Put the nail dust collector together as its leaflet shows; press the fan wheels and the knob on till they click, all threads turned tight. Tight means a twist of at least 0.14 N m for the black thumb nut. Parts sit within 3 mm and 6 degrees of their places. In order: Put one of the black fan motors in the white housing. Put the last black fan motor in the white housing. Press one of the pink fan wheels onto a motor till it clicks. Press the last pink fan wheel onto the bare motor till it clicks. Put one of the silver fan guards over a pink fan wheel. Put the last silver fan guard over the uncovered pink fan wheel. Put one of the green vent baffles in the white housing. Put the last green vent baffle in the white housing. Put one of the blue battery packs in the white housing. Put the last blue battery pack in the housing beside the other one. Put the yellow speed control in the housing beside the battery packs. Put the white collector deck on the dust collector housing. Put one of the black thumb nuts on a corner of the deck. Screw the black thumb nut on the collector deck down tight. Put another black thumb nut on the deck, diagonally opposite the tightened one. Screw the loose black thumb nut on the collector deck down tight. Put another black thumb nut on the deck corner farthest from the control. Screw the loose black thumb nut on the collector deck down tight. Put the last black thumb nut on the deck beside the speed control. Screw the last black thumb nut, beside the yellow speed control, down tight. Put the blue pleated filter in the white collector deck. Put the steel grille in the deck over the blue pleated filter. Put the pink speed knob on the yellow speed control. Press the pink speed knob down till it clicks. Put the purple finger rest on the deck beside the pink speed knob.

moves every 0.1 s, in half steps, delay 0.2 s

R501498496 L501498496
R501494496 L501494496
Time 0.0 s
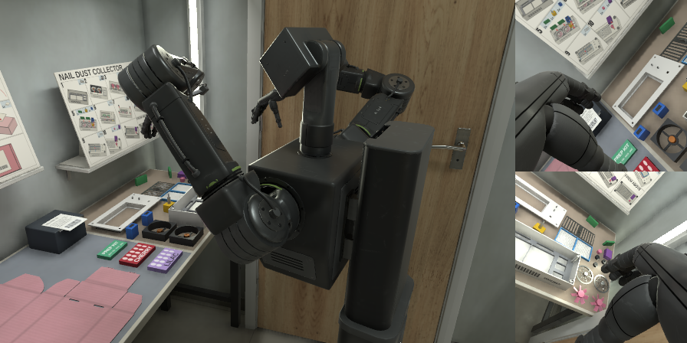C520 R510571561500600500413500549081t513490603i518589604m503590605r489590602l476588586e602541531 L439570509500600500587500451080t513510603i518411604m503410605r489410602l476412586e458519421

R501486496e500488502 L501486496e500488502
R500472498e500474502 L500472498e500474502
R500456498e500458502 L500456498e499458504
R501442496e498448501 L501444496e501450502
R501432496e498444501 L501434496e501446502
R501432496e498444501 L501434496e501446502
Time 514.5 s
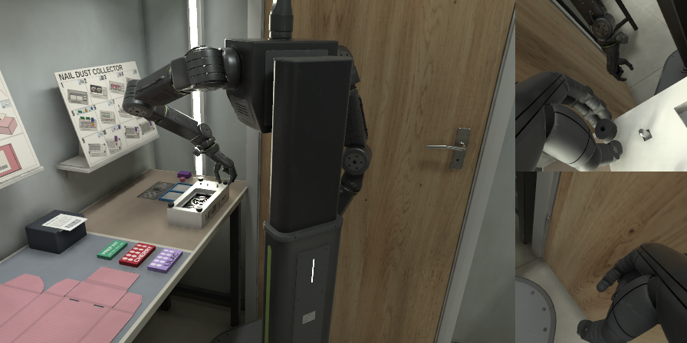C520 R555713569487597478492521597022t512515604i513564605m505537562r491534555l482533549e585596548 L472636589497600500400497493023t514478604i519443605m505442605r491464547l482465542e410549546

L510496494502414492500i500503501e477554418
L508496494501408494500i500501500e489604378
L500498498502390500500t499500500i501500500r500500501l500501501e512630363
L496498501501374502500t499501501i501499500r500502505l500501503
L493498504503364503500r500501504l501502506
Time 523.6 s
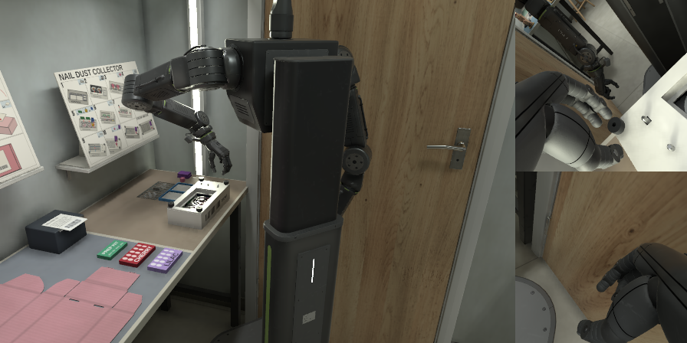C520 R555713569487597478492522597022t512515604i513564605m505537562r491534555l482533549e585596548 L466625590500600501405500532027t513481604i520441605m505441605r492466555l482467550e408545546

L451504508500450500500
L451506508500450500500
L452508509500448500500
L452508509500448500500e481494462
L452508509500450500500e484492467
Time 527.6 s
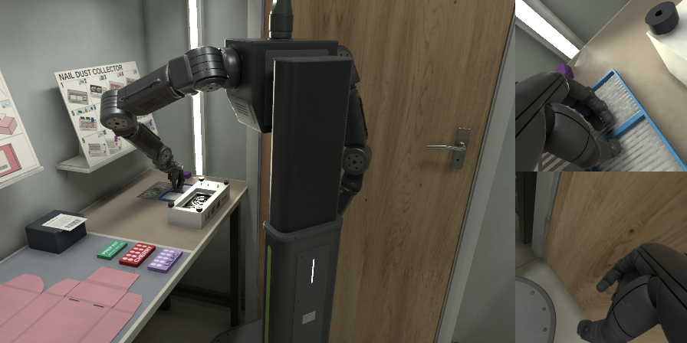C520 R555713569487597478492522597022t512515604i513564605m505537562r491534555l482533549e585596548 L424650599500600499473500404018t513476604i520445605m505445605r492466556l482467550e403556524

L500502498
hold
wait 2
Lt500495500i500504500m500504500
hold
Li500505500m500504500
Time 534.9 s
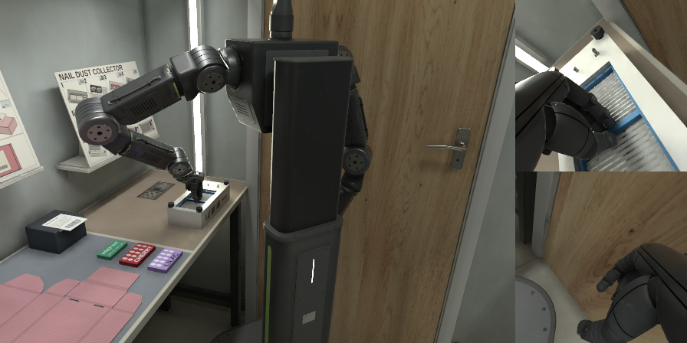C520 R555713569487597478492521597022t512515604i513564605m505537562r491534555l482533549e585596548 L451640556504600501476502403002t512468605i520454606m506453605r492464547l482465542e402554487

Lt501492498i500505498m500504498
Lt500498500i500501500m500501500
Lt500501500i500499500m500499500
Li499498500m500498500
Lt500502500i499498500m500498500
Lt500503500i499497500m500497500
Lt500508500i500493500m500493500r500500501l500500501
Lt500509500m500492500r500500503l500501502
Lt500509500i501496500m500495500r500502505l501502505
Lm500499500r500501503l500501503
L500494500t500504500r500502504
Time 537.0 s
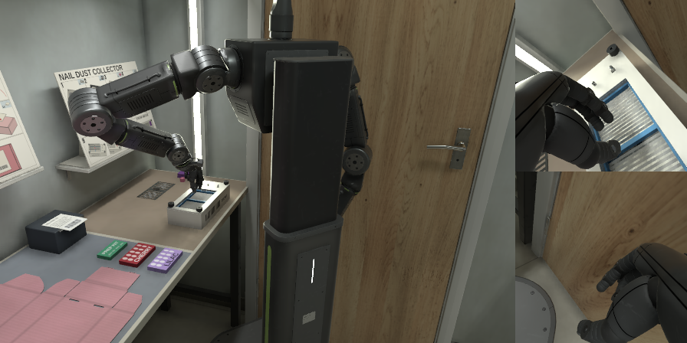C520 R555713569487597478492521597022t512515604i513564605m505537562r491534555l482533549e585596548 L451629556505600501476502403018t512476604i520445606m505445605r492466556l482467550e400548485

hold
Li500499500
Lt500505501i500493501m499504497
Lt500516502i498481502m499515485
Lt500528500i497472499m499517471
Lt500529498i494474497m500512467
Li497483496m500504474
Li496493498m501500487
Lm501500494
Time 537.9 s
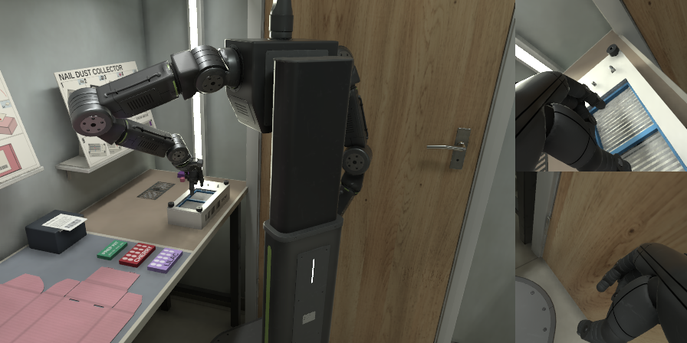C520 R555713569487597478492521597022t512515604i513564605m505537562r491534555l482533549e585596548 L451629556505600501476502403053t512504605i515415605m504463573r492466556l482467550e400548485

Lm501500497
Lm500500498
L494502509501500504500t501491501i500506501
L482506524502500509500t500489501i500511501e495502519
L462512544502500515500t500487501i500511501
L445518564503500519500t500489500i500512500
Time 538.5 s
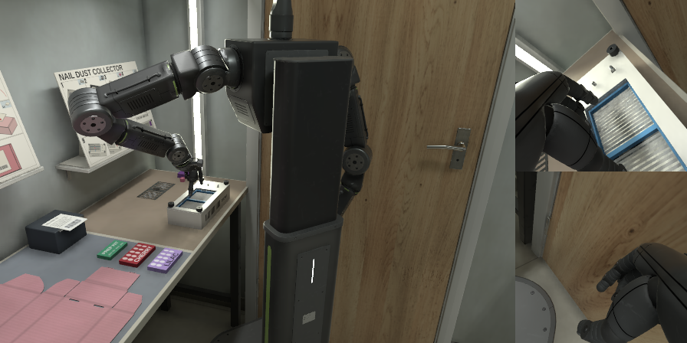C520 R555713569487597478492521597022t512515604i513564605m505537562r491534555l482533549e585596548 L450629557504600501476502403053t513505604i513415605m505463562r492466556l482467550e400548485

L430524581506500524500t500489500i500512500
L422526590507502529500t500488500i500512500
L416528595507502531500t500489500i500512500
L414526596507502531500t500491500i500512500
L414526598509500531500t500492500i500505500
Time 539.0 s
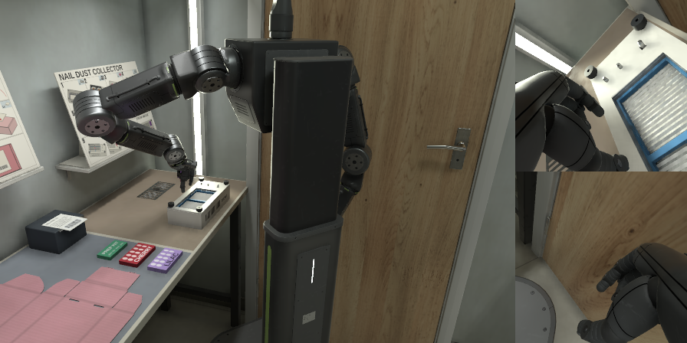C520 R555713569487597478492521597022t512515604i513564605m505537562r491534555l482533549e585596548 L437634571488599504475501403026t513488605i513434605m505463562r492466556l482467550e399552496

L414528598508500533500t500497500i500505500e509524570
L416528596508502533500t500496500i500502500
L416528595509502531500t500497499i500506499
L425524586507502529500t500498500i500501500
L437520571506500524500t500499500
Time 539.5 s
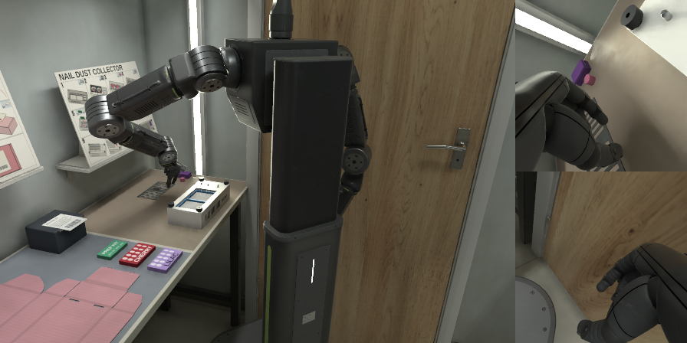C520 R555713569487597478492522597022t512515604i513564605m505537562r491534555l482533549e585596548 L418640591467594509474500404012t513479605i513444606m505463562r492466556l482467550e401557510

L457514549504500517500
L477506527
hold
L498498501501500502500
hold
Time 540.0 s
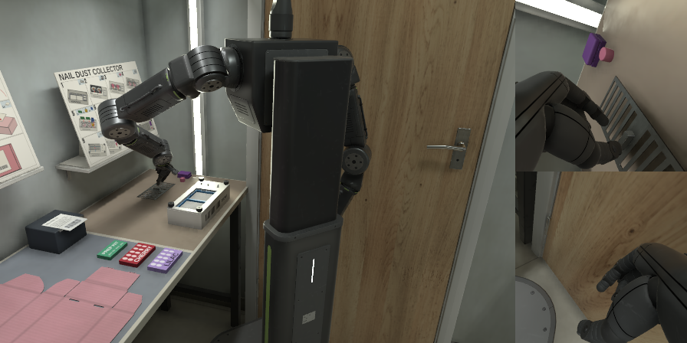C520 R555713569487597478492522597022t512515604i513564605m505537562r491534555l482533549e585596548 L407644604455589512473500404010t513477605i513445606m505463562r492466556l482467550e404560518

hold
L496512501
L489524503
L484534504
L484534504
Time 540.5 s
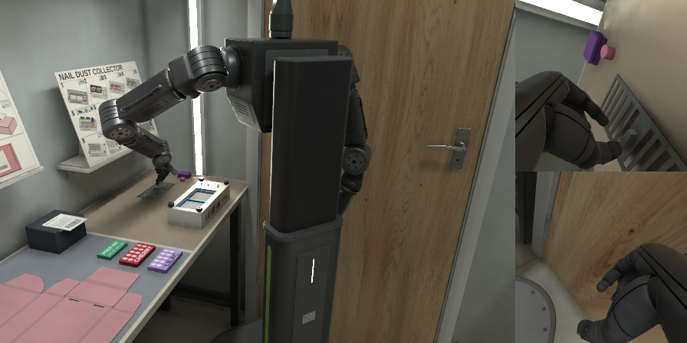C520 R555713569487597478492522597022t512515604i513564605m505537562r491534555l482533549e585596548 L406644604455588513473500404010t513477605i513445606m505463562r492466556l482467550e404561518

L485530502
L489522501
L494514500
hold
hold
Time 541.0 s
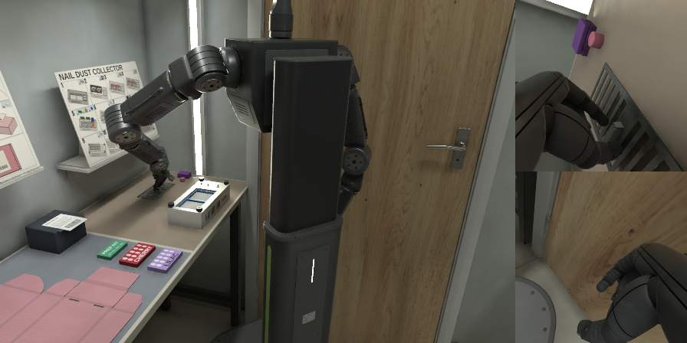C520 R555713569487597478492522597022t512515604i513564605m505537562r491534555l482533549e585596548 L403651605455588513473500404010t513477605i513445606m505463562r492466556l482467550e407565520

hold
Lt501497500i500503500
Lt500494500i500505500
Li500506500
Lt501494500i500506500
Lt501494500i501506500
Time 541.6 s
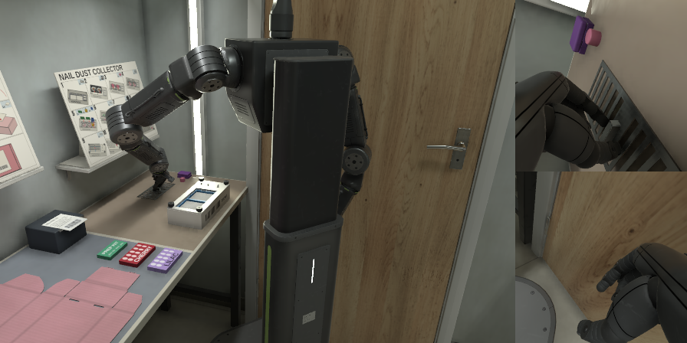C520 R555713569487597478492522597022t512515604i513564605m505537562r491534555l482533549e585596548 L402651605455588512473500404006t511475605i513448606m505463562r492466556l482467550e407565520

L500498498t501495500i501506500
Lt500497499i500503499
Lt501495498i501507497r500500499
Lt501490496i502512495m500500497r500500498l500500498
Lt502485494i503512494r500500497
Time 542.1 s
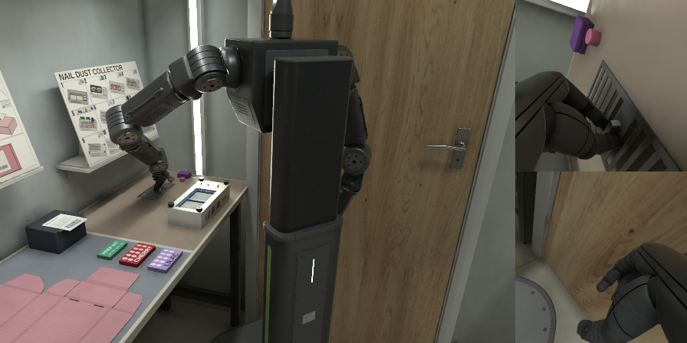C520 R555713569487597478492522597022t512515604i513564605m505537562r491534555l482533549e585596548 L402651605455588513473500404000t512470605i513453606m505463562r492466556l482467550e407565520

Lt501488496i501506497
Lt501492498i500503498m500500497r500500498l500500498
Lt500493498i500506498r500500498
Lm500500497r500500498l500500498
Ll500500498
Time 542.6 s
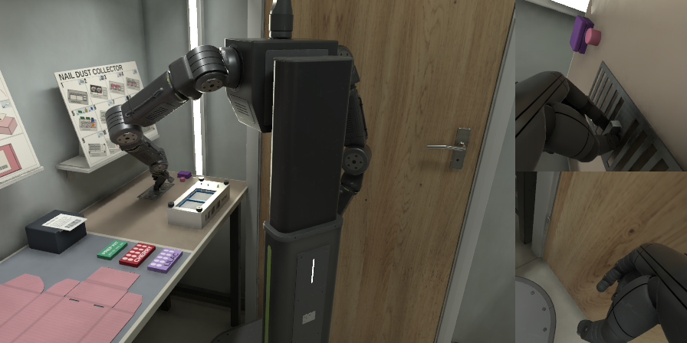C520 R555713569487597478492522597022t512515604i513564605m505537562r491534555l482533549e585596548 L402652605455588513473500404000t513470604i513452606m505463558r492466552l482467547e407565520

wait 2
Li501507497r500499499l500499500
L502496499
L511480497
L522460493e482476489
L536434488502500500500e472464479
L549416479501502502500e470460470
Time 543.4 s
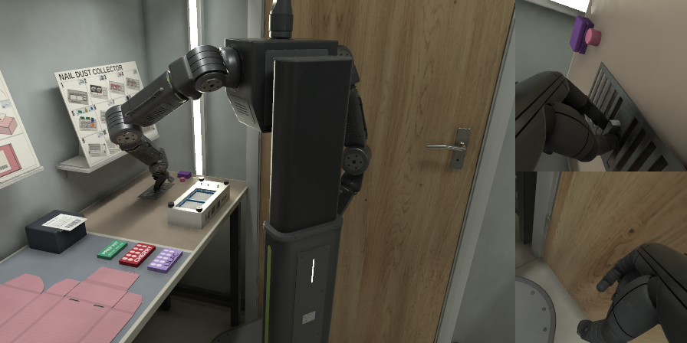C520 R555713569487597478492522597022t512515604i513564605m505537562r491534555l482533549e585596548 L403650605455588513473500404000t513470604i514452606m505463556r492466550l482466545e406563519

L562408466503502503500t501493498i501508498r500499499e471460460
L574412451503502505500t501491497i501509497m500500499l500500499
L583430434503502505500t501490497i501511496m500499498r500499498l500500498
L588450419503504505500t501489496i502512495
L589474409503504505500t501487496i502513495m500499498
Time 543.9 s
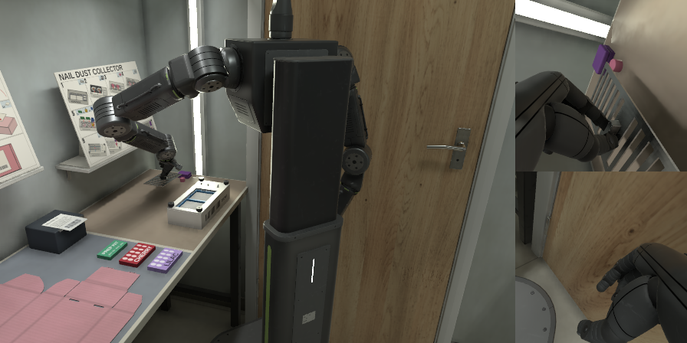C520 R555713569487597478492522597022t512515604i513564605m505537562r491534555l482533549e585596548 L414634599453587515472501404000t513470604i513453606m505463556r492465549l482466545e401556511

L589488401505504505500r499499499l500499499
L587498398505502505500t502487495e509516449
L585502398505502505500i502513495m500500499e512518453
L583504399503502505500e515520458
L582504405503502505500e518524461
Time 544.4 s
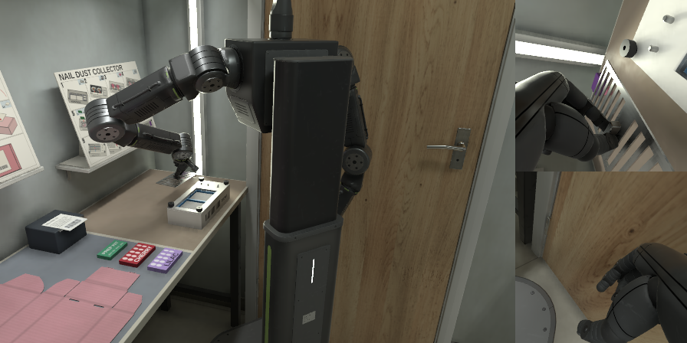C520 R555713569487597478492522597022t512515604i513564605m505537562r491534555l482533549e585596548 L432629580450585519470503405000t512469605i513454606m505462553r491464547l481465543e402558499

L573502415e518524468
L564502427503502503500e517522473
L550502442
L536502455501502502500
L523500473
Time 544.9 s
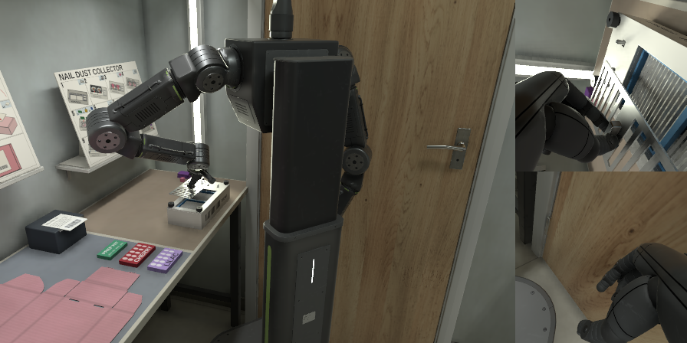C520 R555713569487597478492521597022t512515604i513564605m505537562r491534555l482533549e585596548 L447630562448583521468504405000t513469604i514454605m505462553r491464547l481465543e405563493

hold
hold
hold
hold
L500502500502500500500
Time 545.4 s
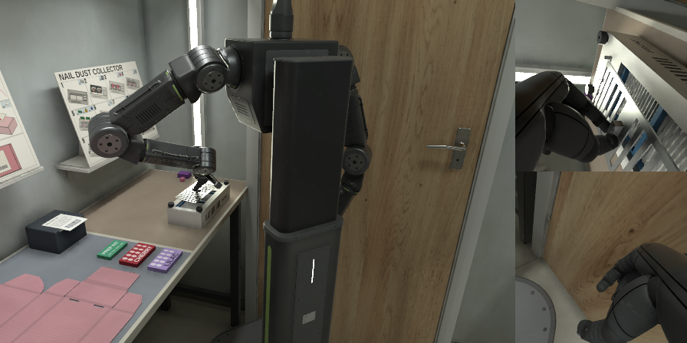C520 R555713569487597478492521597022t512515604i513564605m505537562r491534555l482533549e585596548 L451630558448582522467505406000t513469604i514454605m505462553r491464547l481465543e406564491

L500506500506498501500
L500510500508496502500
L500514498510496502500
L500514498512496503500
L500514498
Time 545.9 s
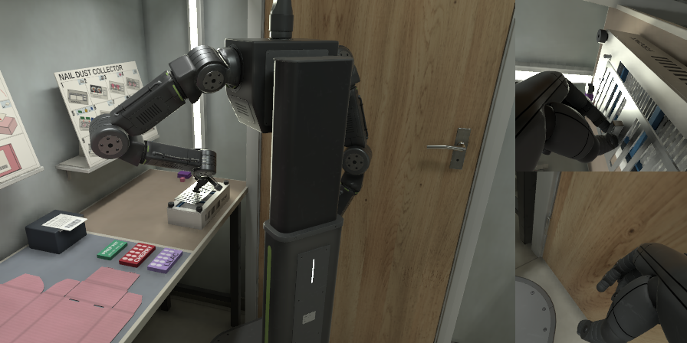C520 R555713569487597478492521597022t512515604i513564605m505537562r491534555l482533549e585596548 L451631558447581524469508405000t513469604i514454605m505462553r491464547l481465543e407566491

L502514499t500487496
L502512499
L505508495
L508504492
L509502490
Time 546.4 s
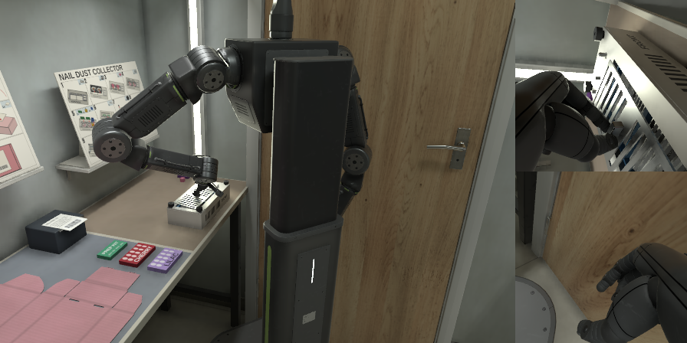C520 R555713569487597478492521597022t512515604i513564605m505537562r491534555l482533549e585596548 L451634558446580527470511405000t512469604i514454605m505462553r491464547l481465543e409567491

L507500487500500498500
L501502488499500498500
L498504491495500495500
L497508497492500490500
L496510501491500487500
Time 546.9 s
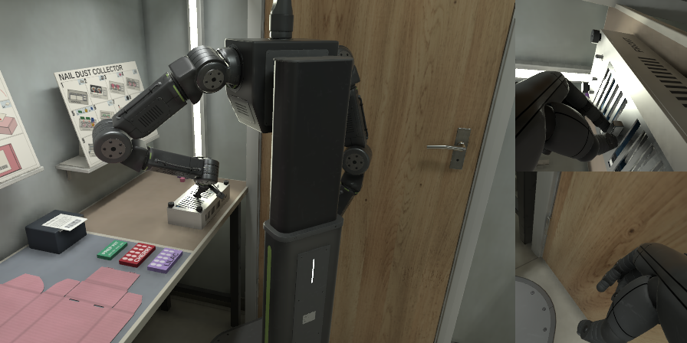C520 R555713569487597478492521597022t512515604i513564605m505537562r491534555l482533549e585596548 L452635555447581526470511405000t512468604i513453606m505462553r491464547l481465543e409567490

L495510503489500487500
L497508505490500489500
hold
L500502502
hold
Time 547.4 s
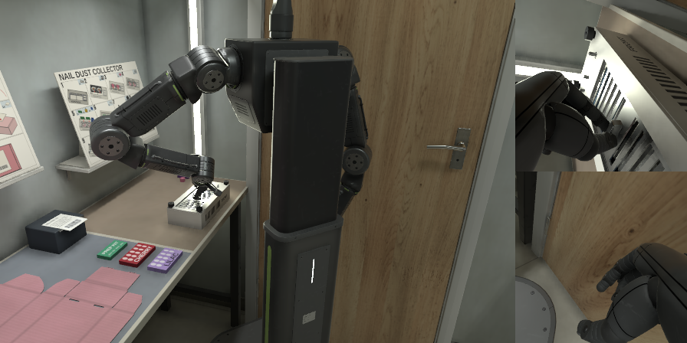C520 R555713569487597478492521597022t512515604i513564605m505537562r491534555l482533549e585596548 L451637556453586521471507405000t512468604i513453606m505462553r491464547l481465543e407565490

hold
Lt501490496i502512495
Lt500496499i501505499
Lt500501500i500499500
Lt500501500
Lt500501500i500498500
Lt500502500i500498500
Lt500504500i499495500m500500501
Lt500506500i499494499m500499503r500500502l500500502
Lt500504500m500501505r500502505l501502504
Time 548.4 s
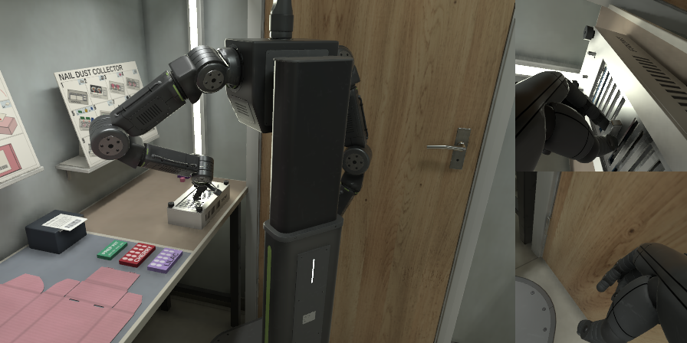C520 R555713569487597478492521597022t512515604i513564605m505537562r491534555l482533549e585596548 L451637556454586520471507405002t512471605i513450606m505462553r491464547l481465543e407565490

Lt501502500m500503505r501503504l501502505
Li500499500m500502504r500502505l500501503
Lm500500504r500500503l500500502
hold
Lm500500502r500500502l500500501
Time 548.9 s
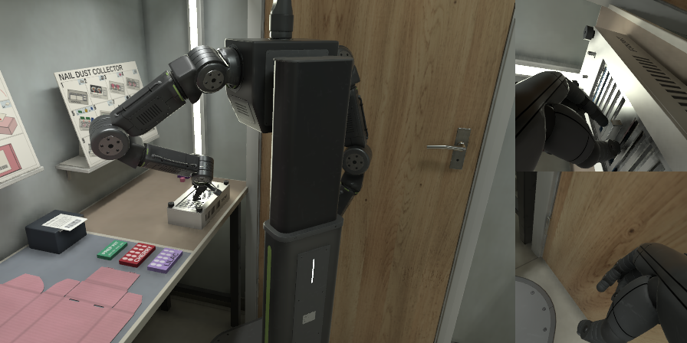C520 R555713569487597478492521597022t512515604i513564605m505537562r491534555l482533549e585596548 L451637556454586520471507405008t512476604i513445605m505464559r492466553l482466548e407565490

Lm500500502
Lm500500501l500500501
hold
L500494502500498500500t500505500i500496500
L497478512500494498500t500506500i500495500
L491464529501486494500l501501500
L480462557501476488500t500503500e491494529
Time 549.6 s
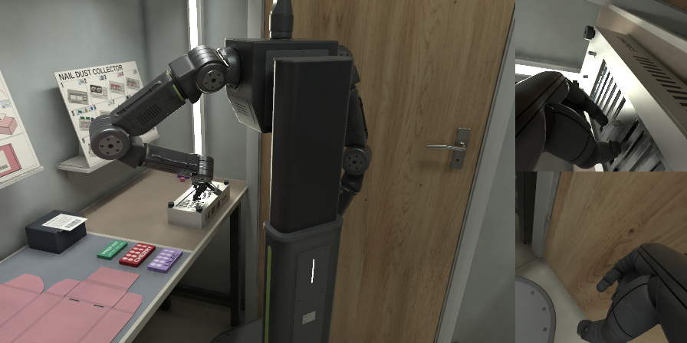C520 R555713569487597478492521597022t512515604i513564605m505537562r491534555l482533549e585596548 L451636556454586520472507404014t512479605i513442605m505463562r491466555l481466549e407565490

L470472579502468484500e493502546
L465484598503464480500l500500501
L461494606503460478500
L461500608503460478500
L461504606503460478500
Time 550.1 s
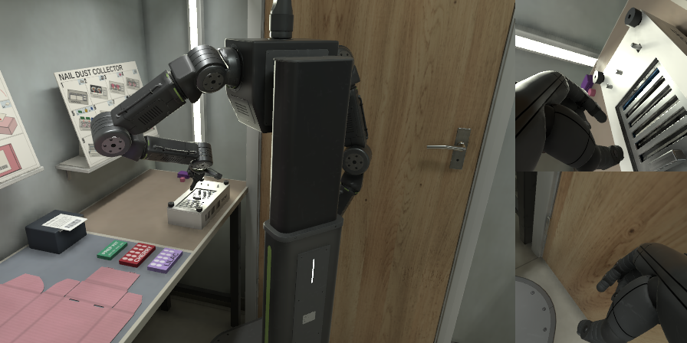C520 R555713569487597478492522597022t512515604i513564605m505537562r491534555l482533549e585596548 L445632572460591512494510401017t512482604i513440605m505463562r491466555l482467550e406566499

L461504606503460478500e514518569
L459506605503458478500
L459506607503458478500
L459506607503460478500
L461506606503460478500
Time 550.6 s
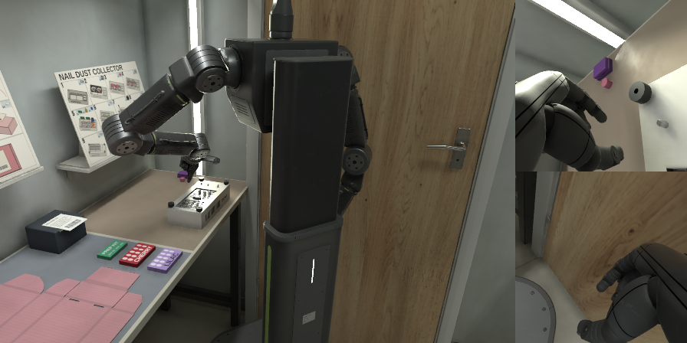C520 R555713569487597478492522597022t512515604i513564605m505537562r491534555l482533549e585596548 L437633594473596503525510404018t512482605i513440605m505463562r491466555l482467550e409570513

L460506603503460478500e532510578
L460506603503460478500e535508581
L460508603503460480500e541504584
L460516601503460480500e548506586
L465526590502462482500e553506583
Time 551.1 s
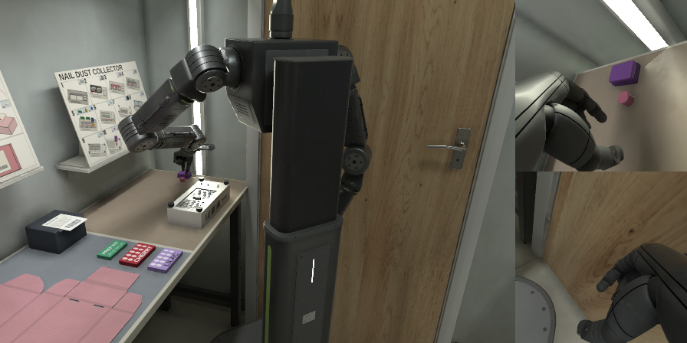C520 R555713569487597478492522597022t512515604i513564605m505537562r491534555l482533549e585596548 L428635616489599499553505415018t512482605i513440605m505463562r491466555l482467550e416573529

L472536569504470484500e551506568
L483538543502478490500
L491526520
hold
hold
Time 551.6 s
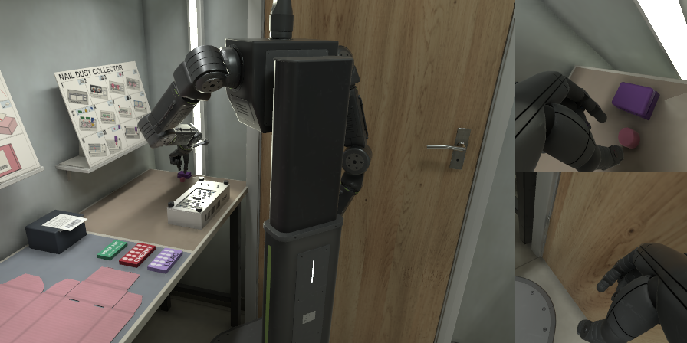C520 R555713569487597477492522597022t512515604i513564605m505537562r491534555l482533549e585596548 L423642630500600499570499428018t512482605i513440605m505463562r491466555l482467550e426574543

L500500498502500500500
hold
L500500500
L500510500
L500524498
L500534498
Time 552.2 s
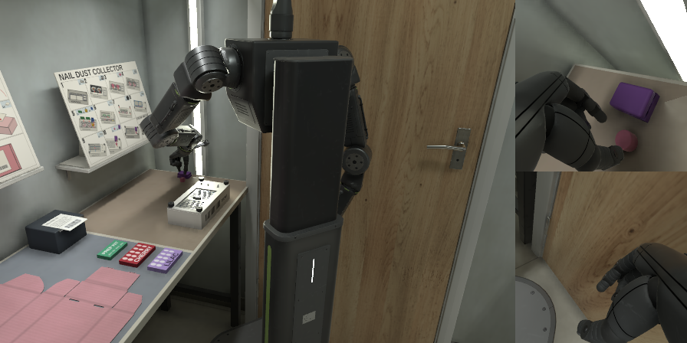C520 R555713569487597478492522597022t512515604i513564605m505537562r491534555l482533549e585596548 L423643631500600500570500429018t512482605i513440605m505463562r491466555l482467550e426574543

L500538498
L500536498
L500530498
L501518496
L500508498
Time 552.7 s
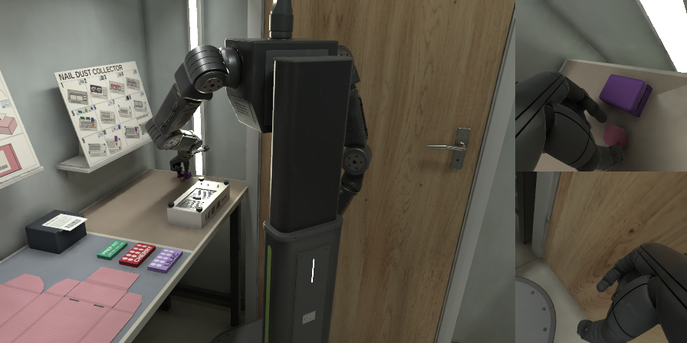C520 R555713569487597478492522597022t512515604i513564605m505537562r491534555l482533549e585596548 L423650631500600499570500429018t512482605i513440605m505463562r491466555l482467550e430576545

hold
L500500498
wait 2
Lt500495500i500504500
hold
Lt500495500i500505500
